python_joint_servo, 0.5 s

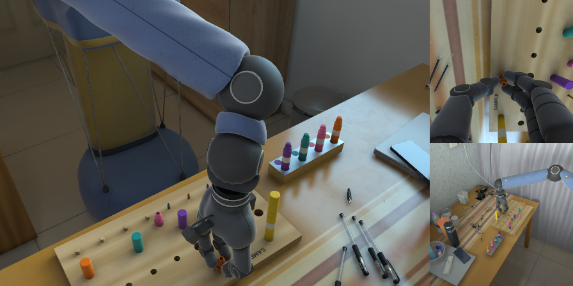R joints 104 12 -132 52 -69 36 -52, 1011 -211 47, -6 -1 -100, -100 -4 6, 4, tips 0 -14 177, 15 13 178, -15 11 179. Torso joints 551. Base. Camera 1369 -461 686, -65 42 -64, 54 84 0
arm.servo_j([1.817, 0.211, -2.312, 0.904, -1.210, 0.628, -0.913])
arm.gripper.move(0.004)
arm.move_thumb(0.000, -0.014, 0.177)
arm.move_index(0.015, 0.013, 0.178)
arm.move_middle(-0.015, 0.011, 0.179)
torso.move(0.551)
base.move(0.000, 0.000, 0.000)

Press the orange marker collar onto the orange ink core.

arm.servo_j([1.827, 0.211, -2.311, 0.908, -1.218, 0.632, -0.915])
arm.gripper.move(0.000)
arm.move_thumb(0.000, -0.006, 0.174)
arm.move_index(0.015, 0.009, 0.177)
arm.move_middle(-0.015, 0.006, 0.177)
